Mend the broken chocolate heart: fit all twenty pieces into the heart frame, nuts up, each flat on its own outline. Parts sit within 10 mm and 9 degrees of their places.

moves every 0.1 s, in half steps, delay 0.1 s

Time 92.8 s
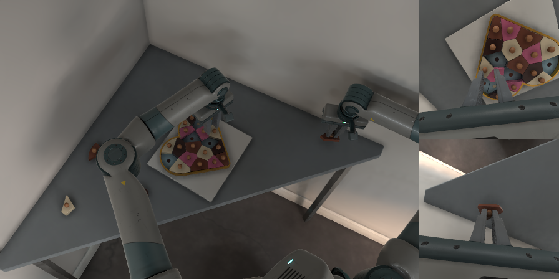C564 R611832413502599510402500517013e680766358 L512832418500600500423500436027e449768359

R360480497500494500500 L383498478500488500516
R350486500500494500500 L375498477500486500500
R346492498501494502500 L371498475500486500500
R344496499501494502500 L368498474500486500500e417502446
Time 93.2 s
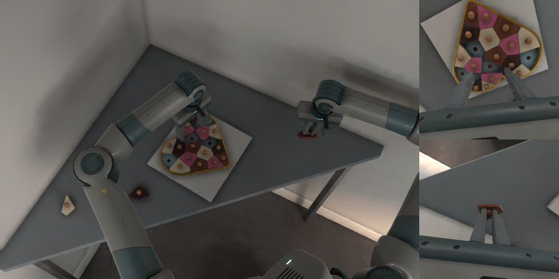C564 R590828414502599510401501514013e664763369 L493832415500600500427500431074e435768353

R343498497501494502500 L371498475498486501500e422498443
R344498499501494502500 L371498475498486501500e430498444
R344500499501494502500e360498545 L371498475498486501500e433502445
R344500499501492502500e355502538 L369498476500486500500e436504442
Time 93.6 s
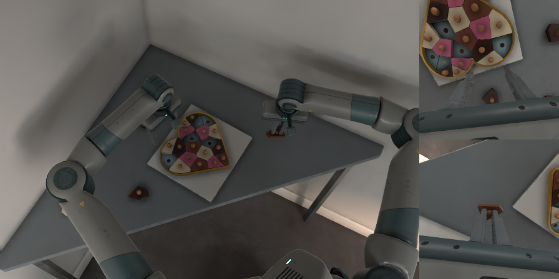C564 R563828414501599510401500511013e643762380 L471832412500600500433500426074e421768343

R344494499 L372494476500486500500e441498442
R346498498501494502500 L371500475500486500500
R347500499501494502500 L372498476500486500500
R347498499501492502500 L375496477500486500500
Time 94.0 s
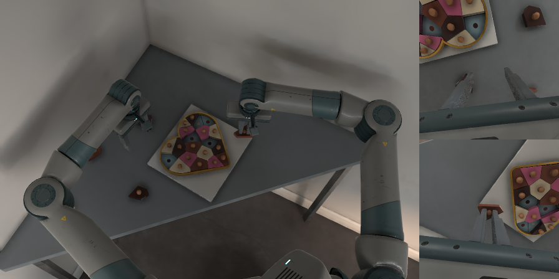C564 R537828414501600510400500507013e618762385 L449832408500600500439500420074e410768332

R351500499 L378500477501486502500
R360502497503494500500 L385504477500488503500
R380506498 L402508480500490503500
R404508500503496500500 L421508483498492501500e485500479
